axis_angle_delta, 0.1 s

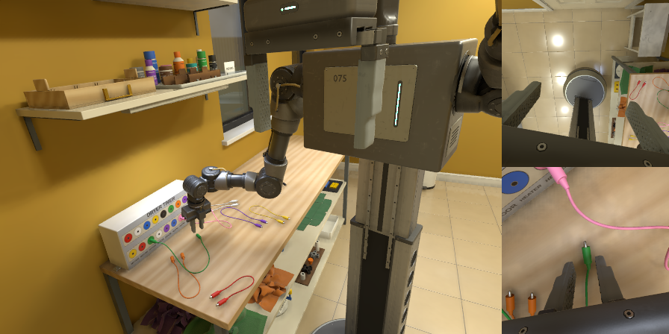R 278 -608 55, -2 -21 -98, -99 10 0, 27. L 574 128 641, 0 0 -100, 0 -100 0, 110. Base. Camera 819 290 717, -65 -66 -38, -69 72 -8

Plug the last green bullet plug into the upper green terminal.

right position: -0.1 -0.3 -2.1; rotation: 0.00 0.00 -1.00 3.5
left position: -0.1 -0.1 0.1; rotation: 0.26 -0.97 -0.01 0.2
